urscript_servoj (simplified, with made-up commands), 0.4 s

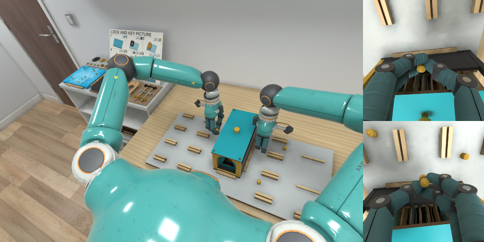R joints 111 52 -93 100 104 -75 -112, 462 -100 113, -7 0 -100, -100 0 7, 0, tips 0 -10 145, 12 12 148, -12 2 143. L joints 118 53 -103 99 -69 65 53, 477 91 120, -4 -9 -99, 98 -17 -3, 0, tips 0 10 144, 12 -2 144, -12 -12 147. Torso joints 449. Base. Camera -70 -161 798, 56 43 -71, 47 -87 -16
right: servoj([1.9407, 0.9109, -1.6266, 1.7535, 1.8189, -1.3089, -1.9539])
right: rq_move(255)
right: set_thumb([0.000, -0.010, 0.145])
right: set_index([0.012, 0.012, 0.148])
right: set_middle([-0.012, 0.002, 0.143])
left: servoj([2.0608, 0.9215, -1.7899, 1.7314, -1.2039, 1.1266, 0.9295])
left: rq_move(255)
left: set_thumb([0.000, 0.010, 0.144])
left: set_index([0.012, -0.002, 0.144])
left: set_middle([-0.012, -0.012, 0.147])
set_torso([0.449])
set_base([0.000, 0.000, 0.0000])

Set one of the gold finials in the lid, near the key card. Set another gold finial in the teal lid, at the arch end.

right: servoj([2.0740, 0.9301, -1.5570, 1.8941, 1.9296, -1.3859, -1.8025])
right: set_thumb([0.000, -0.002, 0.141])
right: set_index([0.012, 0.000, 0.142])
right: set_middle([-0.012, 0.001, 0.143])
left: servoj([2.1625, 0.9014, -1.7262, 1.5697, -1.0733, 1.3014, 0.8683])
left: set_thumb([0.000, 0.001, 0.141])
left: set_index([0.012, -0.001, 0.143])
left: set_middle([-0.012, 0.000, 0.143])
